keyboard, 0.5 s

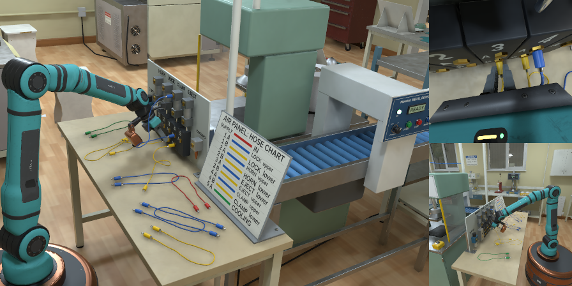R -176 920 1903, 53 84 10, 49 -21 -85, 12. Camera 984, 2 44 90, 100 -5 0

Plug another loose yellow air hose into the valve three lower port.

> a8 r4 s6 k2 e1 j3 x12
